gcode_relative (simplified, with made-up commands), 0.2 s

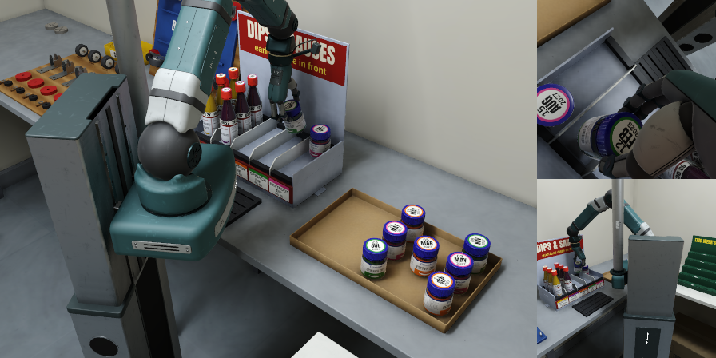R 225 509 202, 24 45 -86, -38 -78 -51, 47, tips 15 16 124, 23 77 125, 6 78 126. Base. Camera 390 -868 963, -14 80 -58, 99 15 -3

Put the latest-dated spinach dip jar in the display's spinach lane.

G91 G1 X-0.5 Y0.3 Z0.2 A0.2 B0.0 C0.2 S32.3
M100 (thumb) -1.1 -0.5 -0.2
M100 (middle) 0.6 -0.2 -1.1
